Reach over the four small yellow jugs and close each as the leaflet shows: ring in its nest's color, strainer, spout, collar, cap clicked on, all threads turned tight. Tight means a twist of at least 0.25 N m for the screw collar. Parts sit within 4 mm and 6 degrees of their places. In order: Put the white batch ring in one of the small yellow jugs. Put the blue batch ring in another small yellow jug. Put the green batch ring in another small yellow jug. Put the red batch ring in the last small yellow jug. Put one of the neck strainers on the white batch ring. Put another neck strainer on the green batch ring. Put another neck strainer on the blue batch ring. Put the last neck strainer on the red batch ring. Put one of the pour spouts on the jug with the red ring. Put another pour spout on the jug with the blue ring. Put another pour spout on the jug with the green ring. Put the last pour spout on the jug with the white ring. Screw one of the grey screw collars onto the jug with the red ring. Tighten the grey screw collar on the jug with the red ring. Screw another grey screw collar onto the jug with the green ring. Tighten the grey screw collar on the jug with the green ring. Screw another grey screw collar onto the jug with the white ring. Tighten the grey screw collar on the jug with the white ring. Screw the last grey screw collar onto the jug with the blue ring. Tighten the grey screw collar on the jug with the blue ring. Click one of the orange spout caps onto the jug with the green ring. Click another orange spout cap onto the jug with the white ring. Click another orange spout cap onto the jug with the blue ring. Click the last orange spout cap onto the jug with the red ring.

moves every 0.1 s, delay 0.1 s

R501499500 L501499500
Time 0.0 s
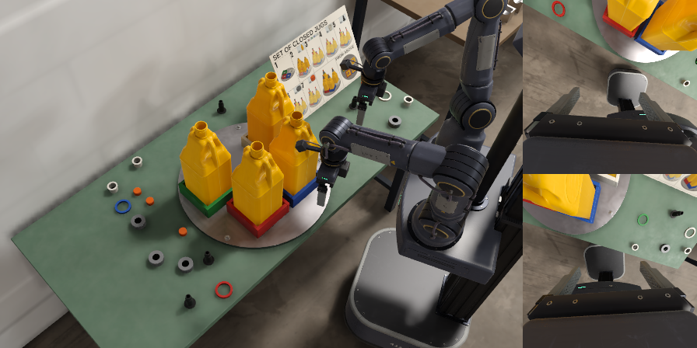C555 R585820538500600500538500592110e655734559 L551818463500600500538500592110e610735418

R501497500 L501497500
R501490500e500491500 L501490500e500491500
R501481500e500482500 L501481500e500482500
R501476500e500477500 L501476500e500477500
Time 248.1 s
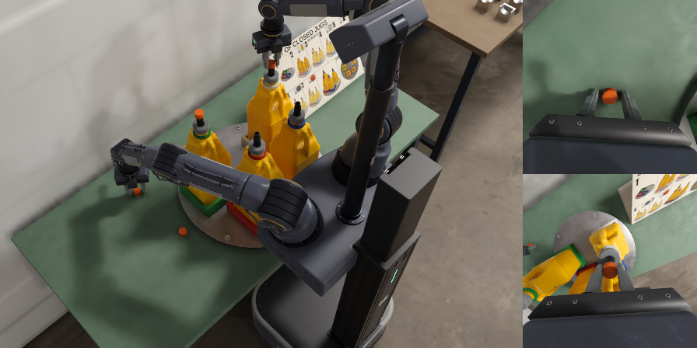C555 R512804570500600500592500538026e585727547 L394909519500600500599500513027e443806476

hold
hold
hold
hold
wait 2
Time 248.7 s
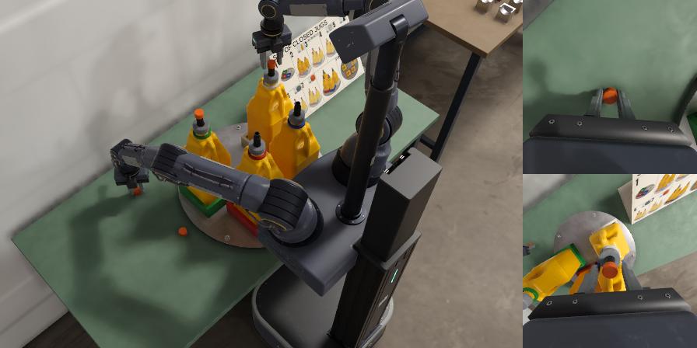C555 R512803570500600500592500538043e585727547 L394909519500600500599500513026e443806476

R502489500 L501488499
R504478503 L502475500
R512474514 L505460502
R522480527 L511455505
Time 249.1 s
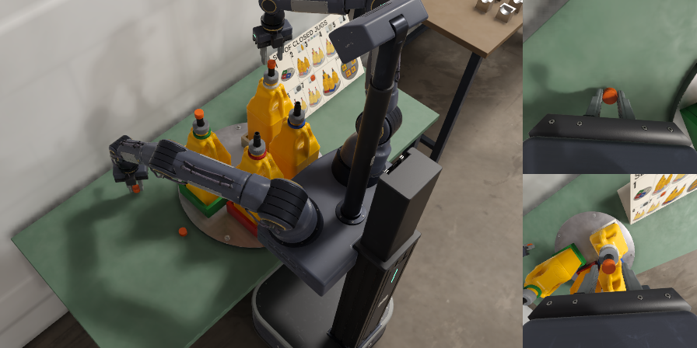C555 R515796574500600500592500538043e587727546 L395897520500600501599500513026e442797475

R528485536 L516449509
R529489538 L521449511
R530491538 L523448513e510460498
R530492537 L525450513
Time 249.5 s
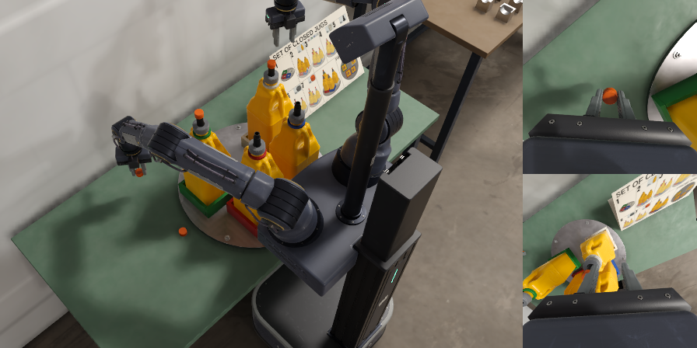C555 R525792588500600500592500538043e592727547 L402879524500600501599500513026e446778473

R529492537 L527452514
R529491537 L529452514
R528490536 L530454514
R528489535 L532453514
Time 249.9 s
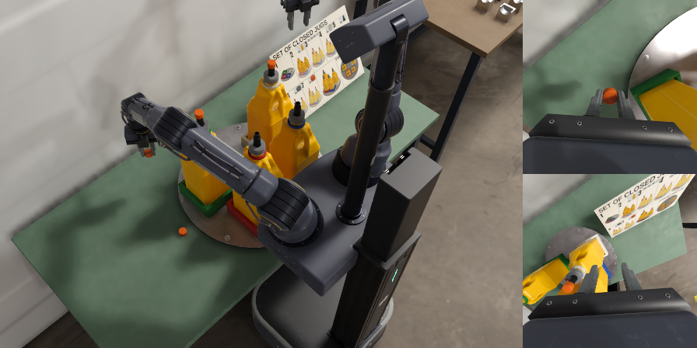C555 R536788604500600500592500538043e593728549 L413859530500600501599500513026e453763473

R522493527 L533455513
R516496519 L533456512
R509498510 L535457510
L537456510
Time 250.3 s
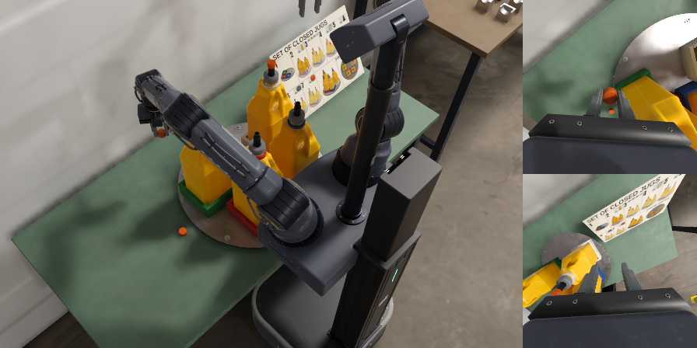C555 R543786613500600500592500538043e593730552 L426841536500600501599500513026e461751472

L538458509
L539460508
L541461506
L543462504
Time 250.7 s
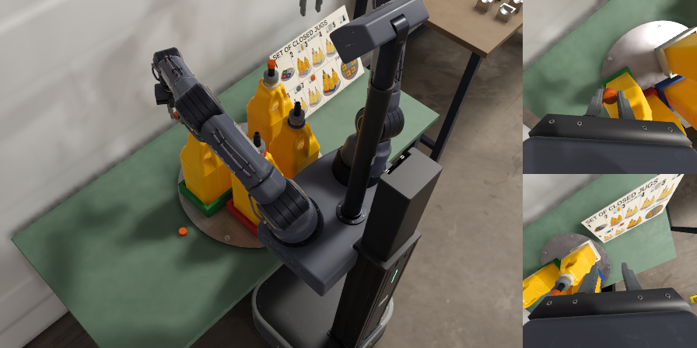C555 R543786613500600500592500538043e593730552 L442825539500600501599500513026e470741469

L545463501
L545466499
L547468497
L548471495
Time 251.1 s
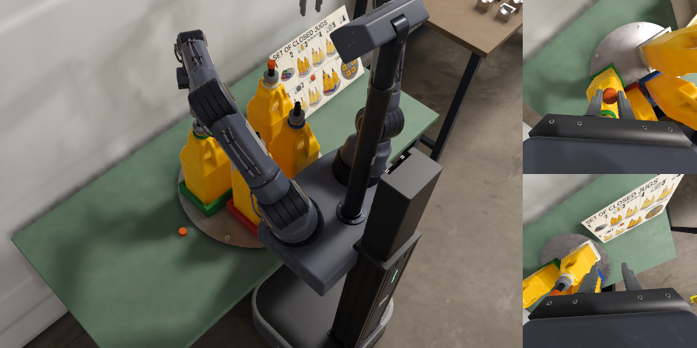C555 R543786613500600500592500538043e593730552 L461810540500600501599500513026e479734465

L550473493
L551474491
L551476490
L551478488
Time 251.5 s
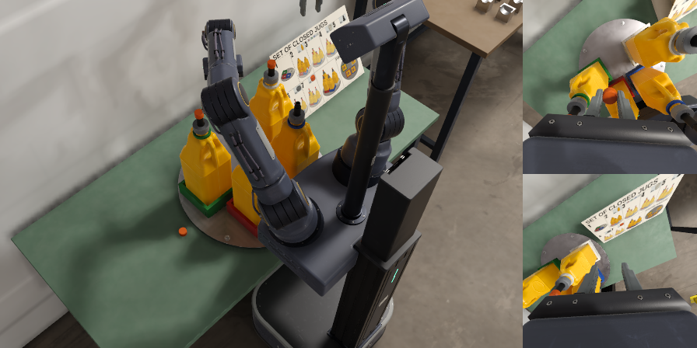C555 R543786613500600500592500538043e593730552 L482800537500600501599500513026e486728459

L552480488
L553481487
L554482487
L552484487
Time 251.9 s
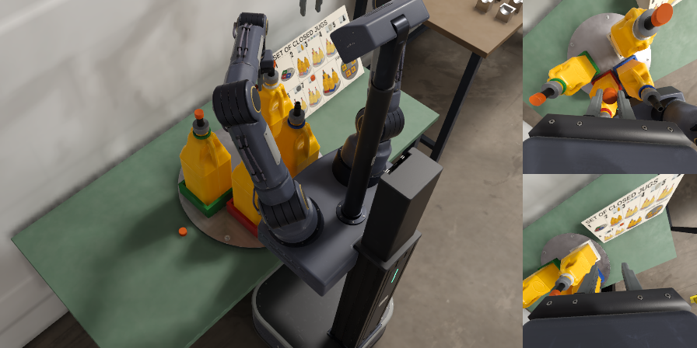C555 R543786613500600500592500538043e593730552 L506791532500600501599500513026e493725455

L553485488
L553487489
L546492491
L538496493
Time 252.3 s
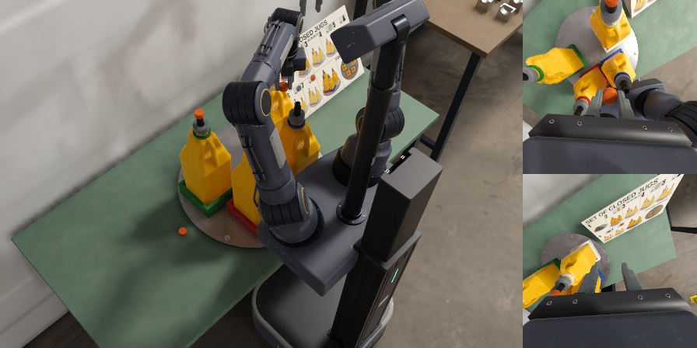C555 R543786613500600500592500538043e593730552 L525787529500600501599500513026e498723455

L523501495
L512504497
hold
hold
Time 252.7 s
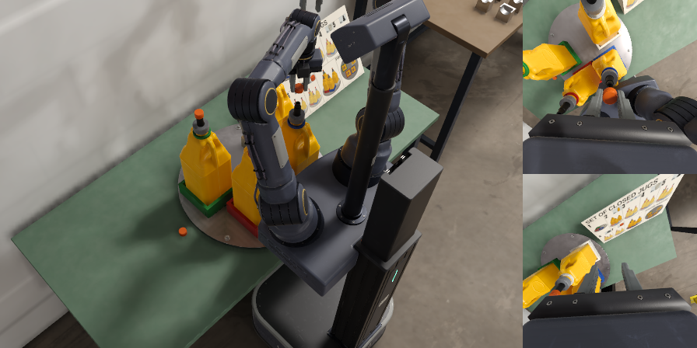C555 R543786613500600500592500538043e593730552 L532788528500600500599500513026e500723457

hold
hold
hold
R499499497 L499500498
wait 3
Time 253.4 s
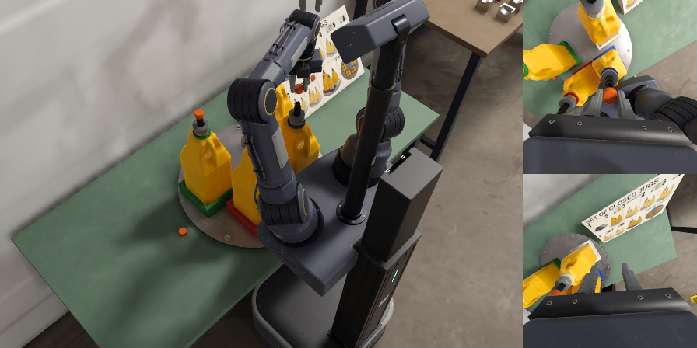C555 R543786613500600500592500538043e593730552 L531788528500600500599500513026e500723456

L500499498
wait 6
L500513497
L500525496
L500526497
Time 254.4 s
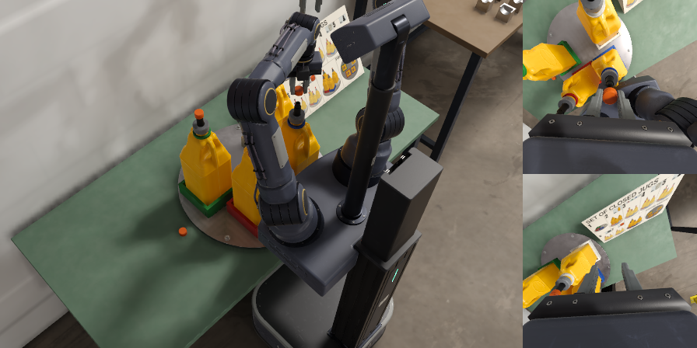C555 R543786613500600500592500538043e593730552 L531793528500600500599500513026e500723457

L500519498
L500511498
L500506498
hold
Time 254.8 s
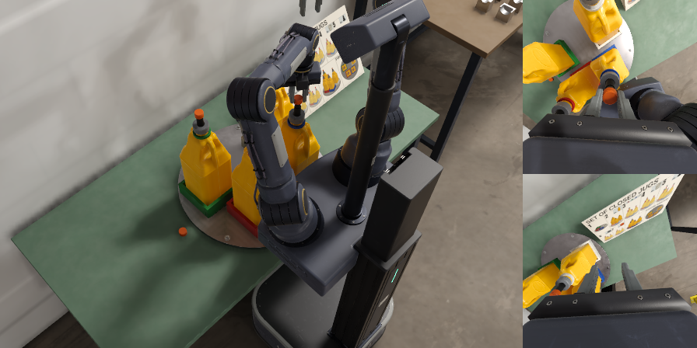C555 R543786613500600500592500538043e593730552 L531799528500600500599500513026e500723457

L500501499
hold
hold
L501500498
L501502498
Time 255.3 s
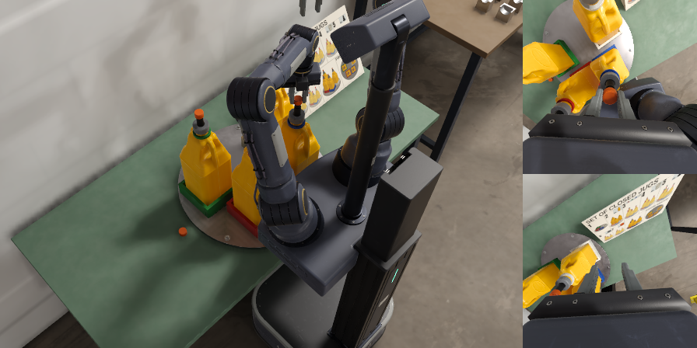C555 R543786613500600500592500538043e593730552 L531799528500600500599500513026e500723458

L501503498
L500504499
hold
L500501498
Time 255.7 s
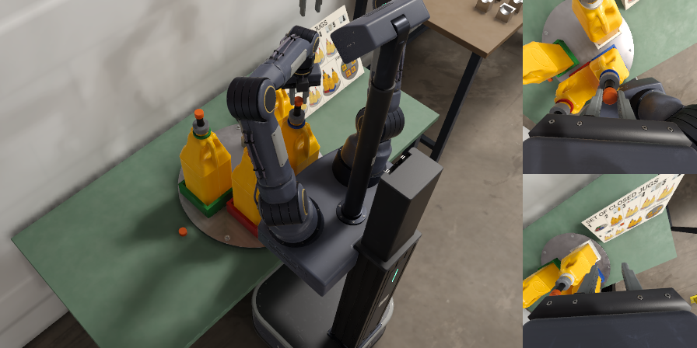C555 R543786613500600500592500538043e593730552 L531801528500600500599500513026e500723458

hold
hold
L500503499
L500507499
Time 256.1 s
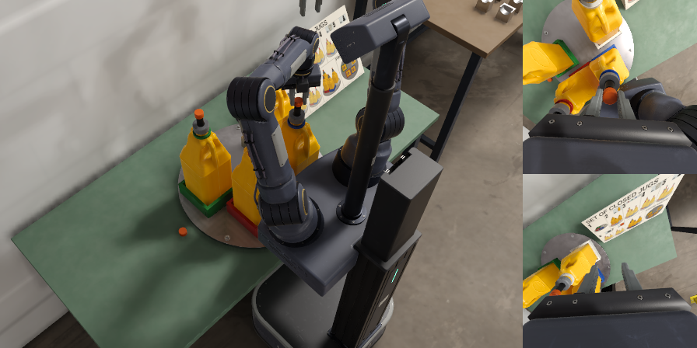C555 R543786613500600500592500538043e593730552 L532801528500600501599500513026e500723458

L500510498
L500509498
L500509498
L500510498
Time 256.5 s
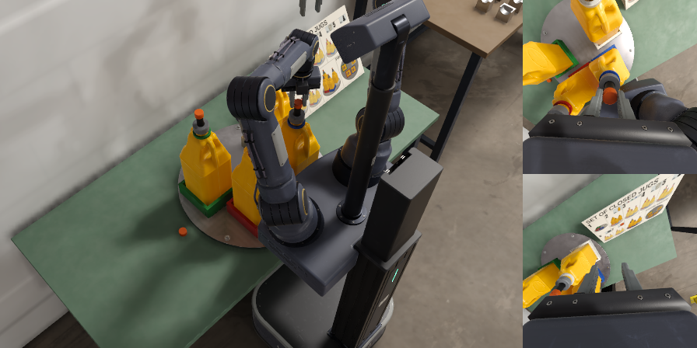C555 R543786613500600500592500538043e593730552 L531803528500600501599500513026e500723459

hold
R500499499
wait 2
L500504498
L500500498
L500498498
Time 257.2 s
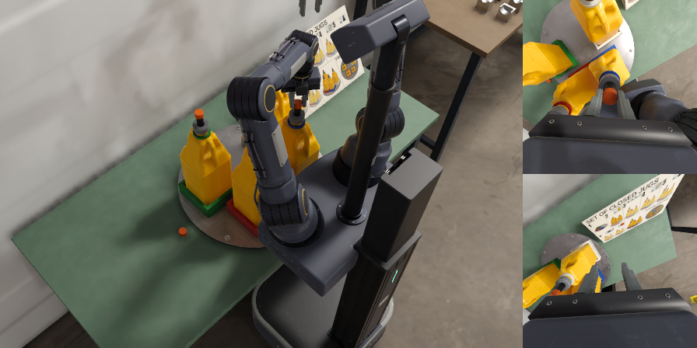C555 R543786613500600500592500538043e592730552 L531804528500600501599500513026e500724459

L500496498
hold
L501496498499500500500
hold
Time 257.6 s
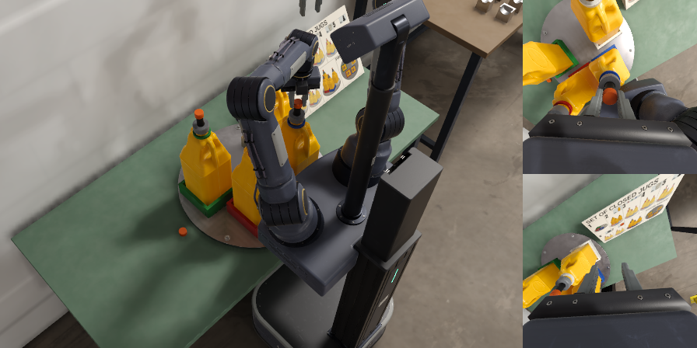C555 R543786613500600500592500538043e593730552 L531803527500600500599500513026e500723458

L500498499
hold
hold
L500501498
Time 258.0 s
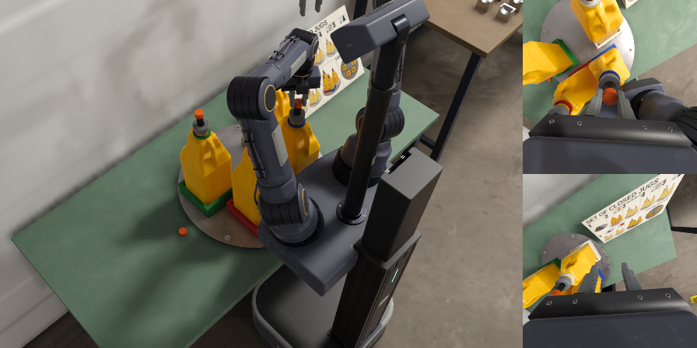C555 R543786613500600500592500538043e593730552 L531803528500600500599500513026e500724459

L500502498500500500517
L500502498
hold
hold
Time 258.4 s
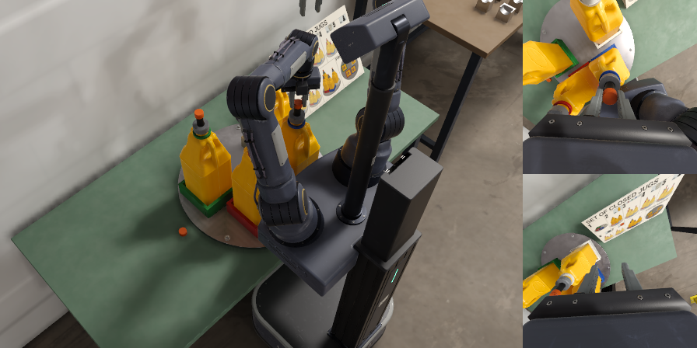C555 R543786613500600500592500538043e593730552 L531804527500600500599500513026e500724459

hold
hold
hold
hold
L500488499500496500500
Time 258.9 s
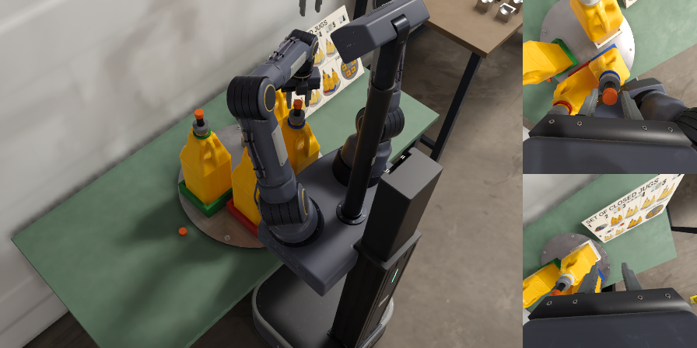C555 R543786613500600500592500538043e593730552 L531804527500600500599500513043e500724459

L497477498500492500503
L482473496501489500500
L465479492500488500500
L452488486500487500500
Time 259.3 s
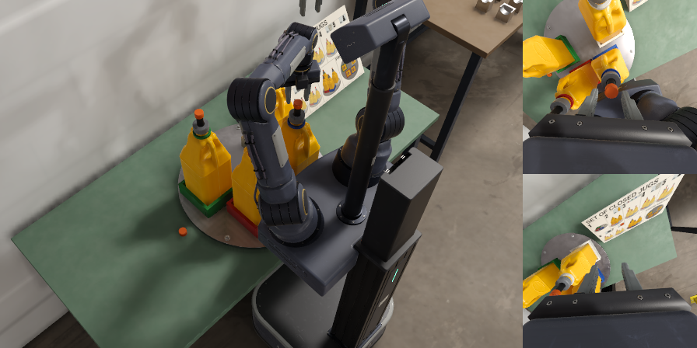C555 R543786613500600500592500538043e593730552 L527796527500600500597500525046e498723453

L447497480500487500500
L448505474500488500500
L448510472500487501500
L451514471500487501500
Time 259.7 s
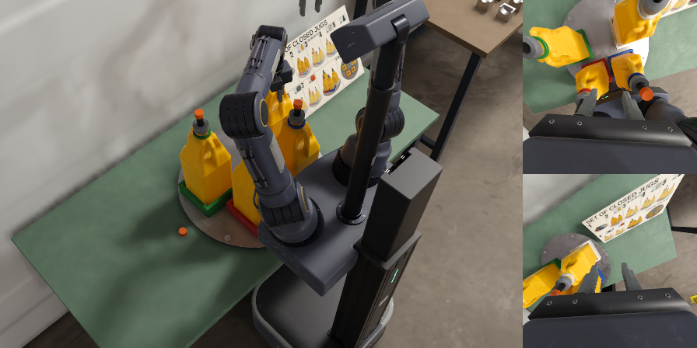C555 R543786613500600500592500538043e593730552 L503796517500600500590499544046e495723440

L452516470500487500500
L453519469500488500500
L455521469500488501500
L456523469500488501500
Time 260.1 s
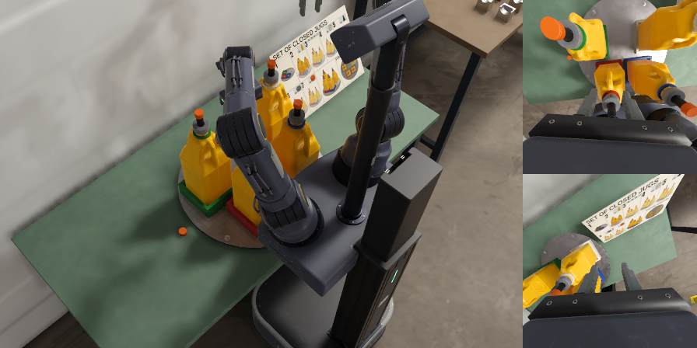C555 R543786613500600500592500538043e593730552 L486803506500600500582499557046e495723430

L457525470500488500500
L459527470499488500500
L460530470499487500500
L462532472500487501500
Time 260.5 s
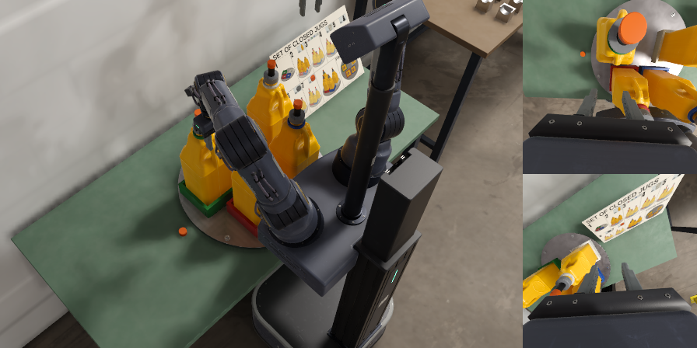C555 R543786613500600500592500538043e593730552 L468814494501600500570500571046e494724427

L463535473500488501500
L465538475500488501500
L467541477500487501500
L469545481500487501500
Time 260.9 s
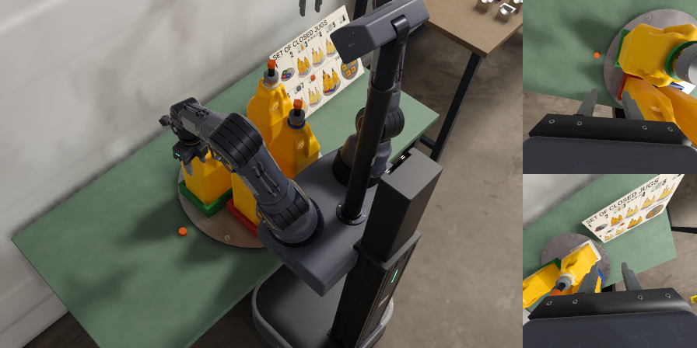C555 R543786613500600500592500538043e593730552 L453829483500600500556500583046e489725432

L472548484500488500500
L476550489500488500500
L480553492500487501500
L486555497500487501500
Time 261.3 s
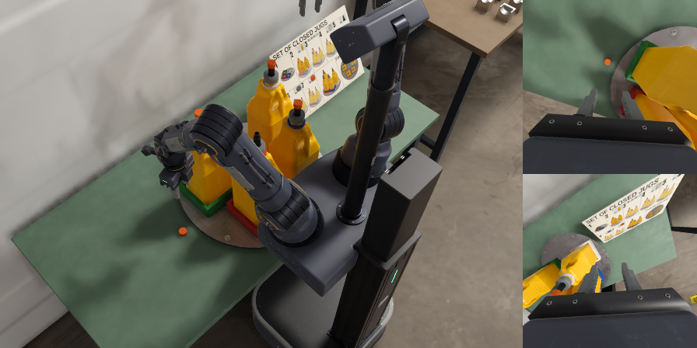C555 R543786613500600500592500538043e593730552 L442849477501600500541500591046e475731444

L490557500501488501500
L493558502501488501500
L495554503500487501500
L498547502500487500500
